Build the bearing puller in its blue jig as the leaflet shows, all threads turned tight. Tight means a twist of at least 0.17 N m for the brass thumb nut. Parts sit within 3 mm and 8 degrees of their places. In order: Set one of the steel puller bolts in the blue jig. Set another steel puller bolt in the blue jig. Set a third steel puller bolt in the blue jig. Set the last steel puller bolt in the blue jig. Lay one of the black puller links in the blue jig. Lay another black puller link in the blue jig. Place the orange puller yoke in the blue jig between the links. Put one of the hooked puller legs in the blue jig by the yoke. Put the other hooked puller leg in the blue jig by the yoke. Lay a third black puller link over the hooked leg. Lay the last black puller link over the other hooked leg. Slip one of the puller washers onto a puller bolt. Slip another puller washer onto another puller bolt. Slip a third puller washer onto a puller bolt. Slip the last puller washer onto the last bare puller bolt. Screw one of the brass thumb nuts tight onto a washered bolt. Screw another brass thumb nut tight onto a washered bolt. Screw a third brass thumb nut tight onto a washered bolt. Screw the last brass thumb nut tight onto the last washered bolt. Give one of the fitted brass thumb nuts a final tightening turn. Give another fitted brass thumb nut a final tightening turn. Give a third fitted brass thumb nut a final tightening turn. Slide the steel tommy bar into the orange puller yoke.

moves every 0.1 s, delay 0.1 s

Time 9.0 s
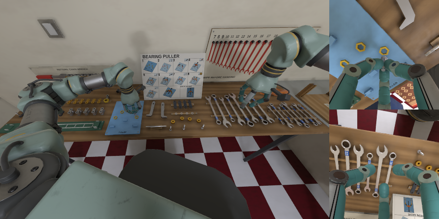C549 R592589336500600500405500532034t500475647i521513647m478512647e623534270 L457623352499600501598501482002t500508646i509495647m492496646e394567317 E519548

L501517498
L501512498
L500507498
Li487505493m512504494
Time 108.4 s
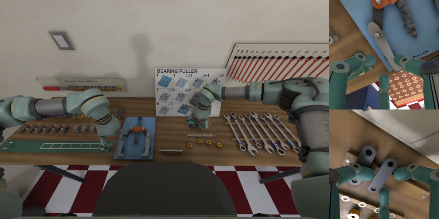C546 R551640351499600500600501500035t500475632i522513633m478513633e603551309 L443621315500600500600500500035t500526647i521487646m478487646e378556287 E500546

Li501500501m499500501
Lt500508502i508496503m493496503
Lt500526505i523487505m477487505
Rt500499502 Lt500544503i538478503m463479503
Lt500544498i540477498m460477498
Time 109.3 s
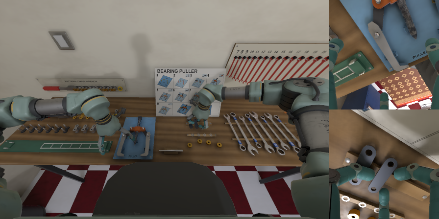C546 R551640352498600500600502500035t500475632i522513633m478513633e603551309 L443621315500600500600500500142t500581647i569460647m431460647e378556287 E500546

hold
Rt500503501i496498500m504498500
Rt500504501i496497500
Rt500504500i496497500m504497500
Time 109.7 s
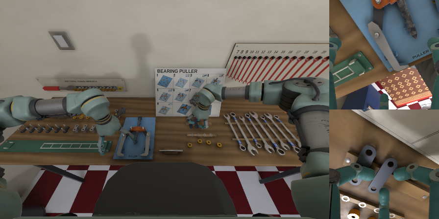C546 R551640351498600500600502500032t500477632i521512633m479512633e603551309 L443621315500600500600500500142t500582647i571459647m430460647e378556287 E500546

R501502498t500503500i496497500m505497500
Rt500498500i499500500
Ri499499499m501499499
Rt500500499i498498498m502498498
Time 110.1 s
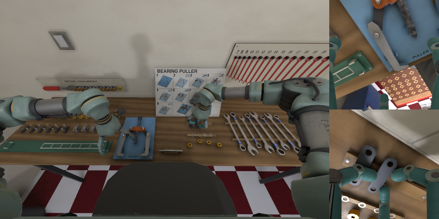C546 R552640351499600500600501500025t500478632i517511633m483510633e603551309 L443621315500600500600500500142t500582647i571459647m430460647e378556287 E500546

Ri498498498
Rt500502500i497498499m502498499 L499500499500499500500
R500500498m502498499 L488499498500496500500
L474497497500492500500
R500499498 L453495497500486500500
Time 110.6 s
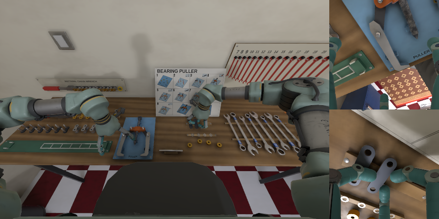C546 R552640351499600500600501500023t500478632i516510632m484510632e603551308 L442620315500600500600500502142t500582647i571459647m429460647e377556287 E500546

R500499498 L438494496500482500500
R500497498 L427493496500479500500
R500494498 L425493495500478500500
R501485498e491491505 L434494495500480500500
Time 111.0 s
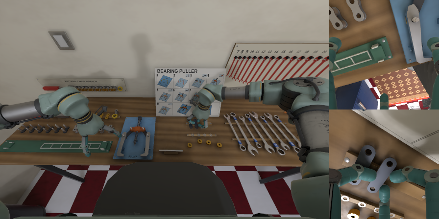C546 R552640351499600500600501500023t500478632i515510632m485510632e603551308 L423619314500600500598500521142t500582647i571459647m429460647e368554272 E500546

R500472498e492485504 L448495496500484500500
R494456497500498500500 L468496497500490500500
R483446494500496501500 L484498498
R461454489500491501500
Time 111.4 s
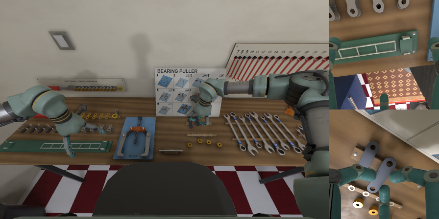C546 R551630351499600500600501501022t500478632i515510632m485510632e603545308 L407617313501600500593499537142t500582647i571459647m429460647e361554257 E500546

R438470483500486500500
R422487479500481499500
R414496478500479499500
R412499477500479500500
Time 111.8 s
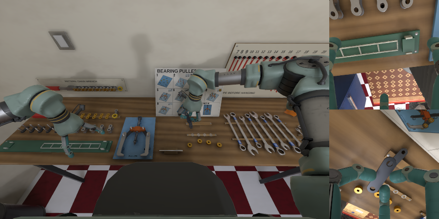C546 R532620347499600500599501516022t500478632i515510632m485510632e595538312 L406617313500600500593500538142t500582647i571459647m429460647e361553256 E500546

R411500477500479500500
R412500476500479500500
R412500476500479500500
R413502476500480500500
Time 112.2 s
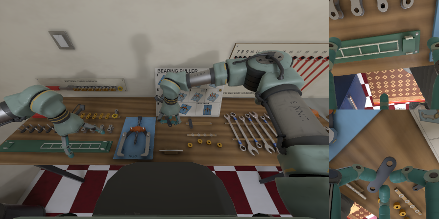C546 R505620340500600500592500538022t500478632i515510632m485510632e572537318 L407617313500600500593500538142t500582647i571459647m429460647e361553256 E500546

R417506477500481500500
R435516482500485500500
R457524487500489500500
R479521493
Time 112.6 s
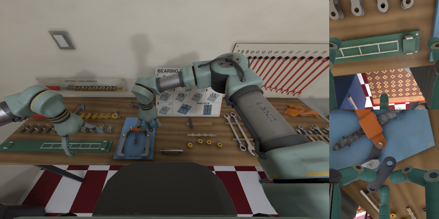C546 R480623334501600499583500555022t500478632i515510632m485510632e548539320 L407617313500600500593500538142t500582647i571459647m429460647e362553256 E500546

R492514496
R499505497501499501500
hold
hold
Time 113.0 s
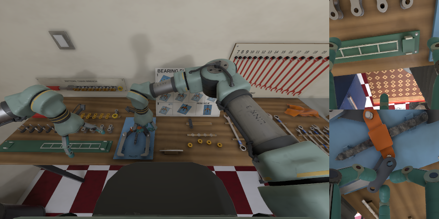C546 R477627333500600500581500558022t500478632i515510632m485510632e542543319 L407617313500600500593500538142t500582647i571459647m429460647e362553256 E500546

R501500498
hold
R501503499499501500500
R502505499
R502505499
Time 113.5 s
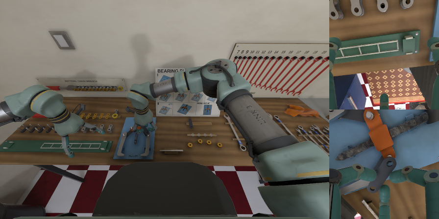C546 R477627333500600500581500558022t500478632i515510632m485510632e542544320 L407617313500600500593500538142t500582647i571459647m429460647e362553256 E500546

hold
hold
R501501498
hold
hold
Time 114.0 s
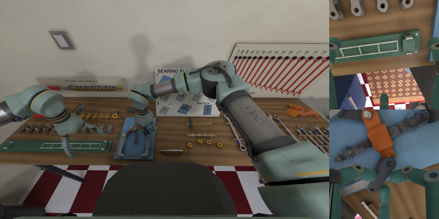C546 R477629333500600499582501558022t500478632i515510632m485510632e542545320 L407617313500600500593500538142t500582647i571459647m429460647e362553256 E500546

R502501498
R502502498
R502504498
R502506498
R502509498
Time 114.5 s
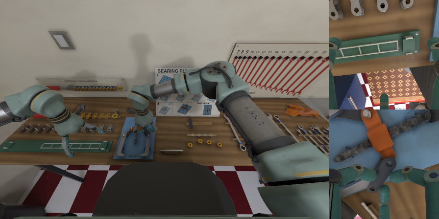C546 R477630333500600499582501558022t500478632i515510632m485510632e542545320 L407617313500600500593500538142t500582647i571459647m429460647e362553256 E500546

R501511498
R501512498
R501511498
R501508498
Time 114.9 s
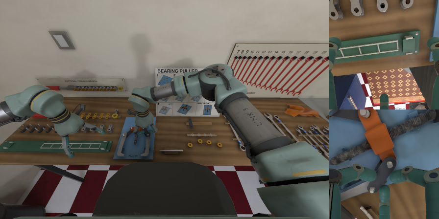C546 R477633333500600499582501558022t500478632i515510632m485510632e542547320 L407617313500600500593500538142t500582647i571459647m429460647e362553256 E500546

hold
hold
hold
Rt500501500i500499500m500499500 Lt500491500i493504500m507504500
Rt500500501i499500500m500499500 Lt500488500i490506500m510506500
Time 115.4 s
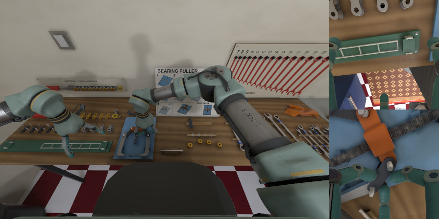C546 R477634333500600499582501558022t500478632i515510632m485510632e542548320 L407617313500600500593500538142t500582647i571459647m430460647e362553256 E500546

Rt500498500i501501500m499501500 Lt500489500i490505500m510506500
Rt500497500i503502500m497502500 Lt500491499i491505499m509505499
Rt500496500i504502500m496502500 Lt500494500i491505500m510505500
Rt500499500i505502500m495502500 Lt500495500i490506500m510505500
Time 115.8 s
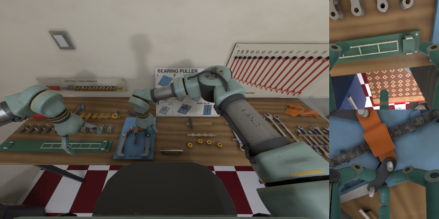C546 R477634333500600499582501558026t500476633i516511632m484511632e542549320 L407617313500600500593500538118t500568647i558466647m442467647e362553256 E500546

Lt500495500i490506500m511506500
Ri503501500 Lt500493500i490506500m510506500
Lt500492500i490506500m510506500
Lt500492500i490506500m510506498
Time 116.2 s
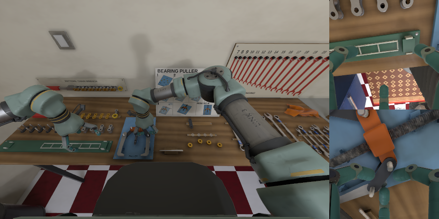C546 R477634333500600499582501558032t500475633i520512632m480512632e542549320 L407617313500600500593500538095t500561647i547473647m454473647e362553256 E500546

Lt500492500i490506496m510506495
Lt500491500i490506492m510506491
Lt500491500i489506488m512507488
Lt500490497i490506489m510506490
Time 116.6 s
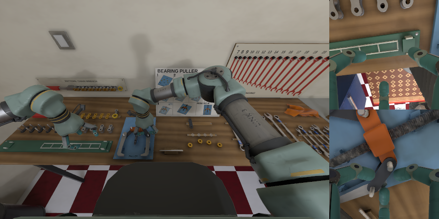C546 R477634333500600499582501558033t500475633i521513632m479512632e542548320 L407617313500600500593500538069t500551647i534481642m467481640e362553256 E500546

Lt500488492i490505493m509505494
Lt500488489i497502497m502501498
Lt500488489i497502499m503502500
Lt500489493i498502500m502501500
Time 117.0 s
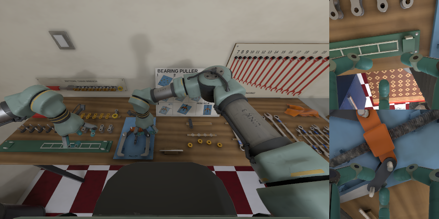C546 R477634333500600499582501558033t500475633i521513632m479512632e542549320 L407617313500600500593500538045t500536638i525486633m476486633e362553256 E500546

Lt500492496
Lt500500502i497501499m502501499
Lt500503502i494503497m506503497
Lt500501499i499500500m500501500
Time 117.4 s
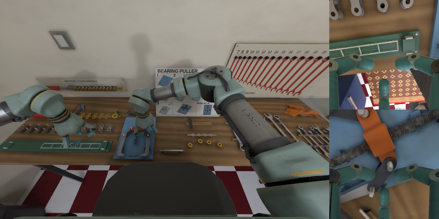C546 R477634333500600499582501558033t500475633i521513632m479512632e542549320 L407617313500600500593500538037t500529634i522487633m478487632e362553256 E500546

Lt500496498m499500501
Lt500495498
hold
hold
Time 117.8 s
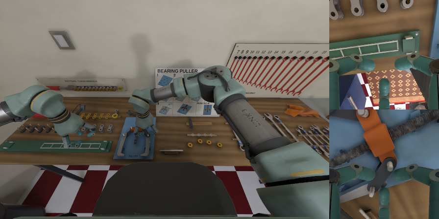C546 R477634333500600499582501558033t500475633i521513632m479512632e542549320 L407617313500600500593500538034t500526633i521488633m478488633e362553256 E500546

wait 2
R502494498
R501484498
R507470497501500500500 L507501501500501500500
R517459494 L517503506500502500500
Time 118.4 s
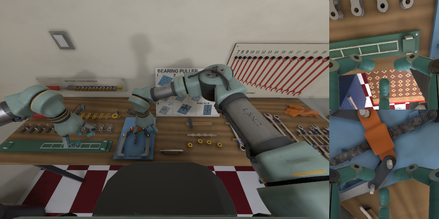C546 R477632333500600499582501558033t500475633i521513632m479512632e542547320 L407617313500600500593500538034t500525633i521488633m478488633e362553256 E500546

R535460490 L532505512500504500500
R554471485 L547508519500506500500
R570484482 L553509522500506500500
R579492480 L549508520500506500500
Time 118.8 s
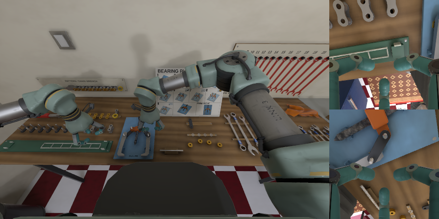C546 R488620331500600500581500558033t500475633i521513632m479512632e552538320 L416619318500600500594500533034t500525633i521488633m478488633e365554264 E500546

R582495478 L537506514
R582496477 L521503507
R581495476 L510501502501501500500
R581496477
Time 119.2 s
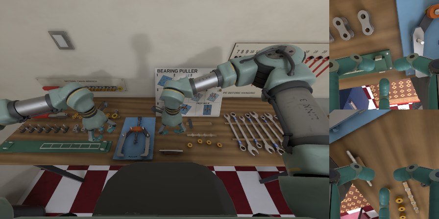C546 R512619324500600500582500558033t500475633i521513632m479512632e575533317 L427620322500600500596500529034t500525633i521488633m478488633e370556276 E500546

R581496477
R581497478
R573497480
R561498483
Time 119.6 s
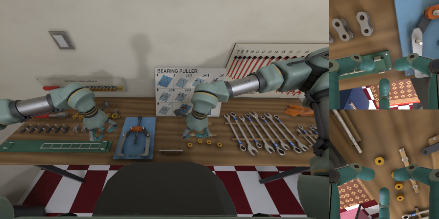C546 R538617319500600500582500558033t500475633i521513632m479512632e600531308 L427620323500600500596500529034t500525633i521488633m478488633e371556277 E500546

R543498487
hold
R510500496
hold
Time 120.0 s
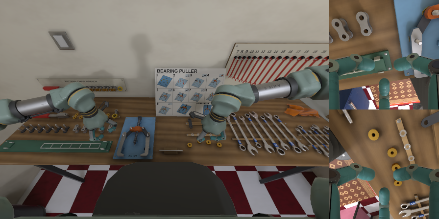C546 R551616315500600500582500558033t500475633i521513632m479512632e614531297 L427620323500600500596500529034t500525633i521488633m478488633e370556277 E500546

hold
hold
hold
hold
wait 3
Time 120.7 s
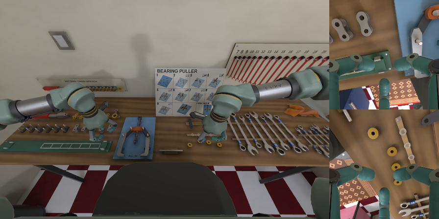C546 R551617315500600500582500558033t500475633i521513632m479512632e615531297 L427620323500600500596500529034t500525633i521488633m478488633e371556277 E500546

B500496500
B500486499
R501501498 B500472499
L505499498 B499459499
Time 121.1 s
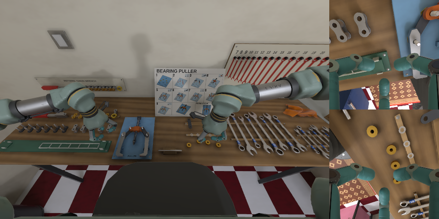C546 R552616315501600500582499558033t500475633i521513632m479512632e616531297 L428621323501600500596499529034t500525633i521488633m478488633e372556277 E500546

B499448500
B499440499
B499437499
B499439499
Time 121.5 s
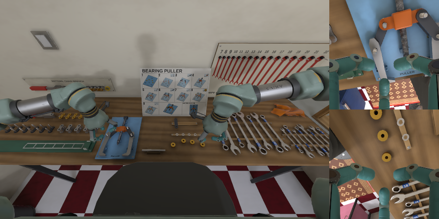C546 R552617315500600500582500558033t500475633i521513632m479512632e612531297 L428620322500600500596500529034t500525633i521488633m478488633e368556278 E500546

B500445499
B500454499
B500466499
B499480500
